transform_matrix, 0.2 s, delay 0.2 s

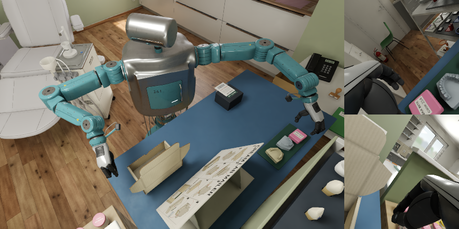R 562 -301 141, 34 16 -93, 94 -6 34, 0, tips 14 39 125, 18 50 125, 6 43 73. L 548 594 103, 0 0 -100, -95 -32 0, 70, tips 15 -4 124, 21 -89 125, 4 -89 125. Base. Camera 936 -109 898, -62 11 -77, 24 97 -6
right matrix: -0.002 0.939 0.343 0.562 0.985 -0.056 0.161 -0.301 0.171 0.339 -0.925 0.141; gripper: 0.000; thumb: 0.014 0.039 0.125; index: 0.018 0.050 0.125; middle: 0.006 0.043 0.073
left matrix: 0.324 -0.946 0.001 0.548 -0.946 -0.324 0.002 0.594 -0.001 -0.001 -1.000 0.103; gripper: 0.070; thumb: 0.015 -0.004 0.124; index: 0.021 -0.089 0.125; middle: 0.004 -0.089 0.125
base: 0.000 0.000 0.000

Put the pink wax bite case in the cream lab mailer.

right thumb: 0.015 0.043 0.124; index: 0.017 0.052 0.125
left matrix: 0.332 -0.943 -0.001 0.550 -0.943 -0.332 0.001 0.593 -0.001 0.001 -1.000 0.036; index: 0.021 -0.090 0.125; middle: 0.004 -0.088 0.125
